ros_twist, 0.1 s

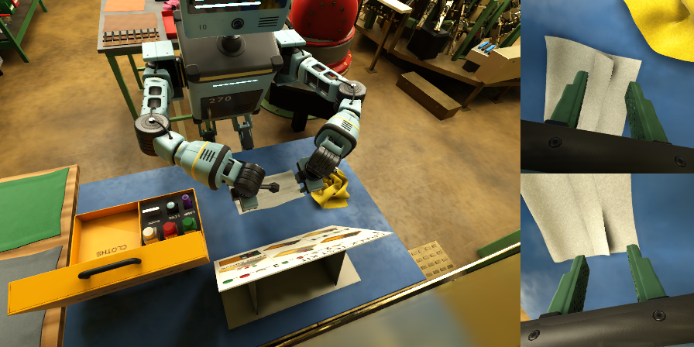R 553 -78 59, -29 0 -96, 96 1 -29, 40. L 547 143 61, -30 -1 -95, 95 1 -30, 40. Base. Camera 991 -206 812, -56 23 -80, 31 95 6

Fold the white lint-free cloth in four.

right_twist: {linear: {x: 0.040, y: 0.005, z: 0.051}, angular: {x: -0.07, y: -0.44, z: 0.02}}
right_gripper: {position: 0.040}
left_twist: {linear: {x: 0.045, y: -0.002, z: 0.048}, angular: {x: 0.00, y: -0.46, z: 0.00}}
left_gripper: {position: 0.040}
cmd_vel: {linear: {x: 0.000, y: 0.000}, angular: {z: 0.00}}
